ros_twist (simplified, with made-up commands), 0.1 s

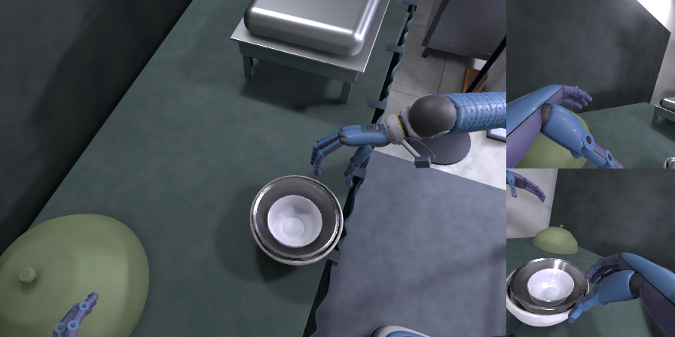R 619 -322 961, 25 49 -83, 94 6 32, 66, tips 15 1 143, 23 81 143, 6 81 142, -10 82 138. L 839 125 1108, 6 -86 -50, -94 11 -31, 116, tips 15 27 139, 23 -111 142, 6 -111 142, -11 -111 137. Camera 611 72 1702, 23 -41 -88, -92 -38 -6

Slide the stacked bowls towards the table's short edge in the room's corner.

right_twist: {linear: {x: 0.005, y: -0.067, z: -0.010}, angular: {x: 0.40, y: 0.32, z: -0.38}}
right_gripper: {position: 0.066}
right_thumb: {thumb_x: 0.000, thumb_y: 0.000, thumb_z: 0.000}
right_index: {index_x: 0.000, index_y: 0.000, index_z: 0.000}
right_middle: {middle_x: 0.000, middle_y: 0.000, middle_z: 0.000}
right_ring: {ring_x: 0.000, ring_y: 0.000, ring_z: 0.000}
left_twist: {linear: {x: 0.000, y: 0.000, z: 0.000}, angular: {x: 0.00, y: 0.00, z: 0.00}}
left_gripper: {position: 0.116}
left_thumb: {thumb_x: 0.000, thumb_y: 0.000, thumb_z: 0.000}
left_index: {index_x: 0.000, index_y: 0.000, index_z: 0.000}
left_middle: {middle_x: 0.000, middle_y: 0.000, middle_z: 0.000}
left_ring: {ring_x: 0.000, ring_y: 0.000, ring_z: 0.000}
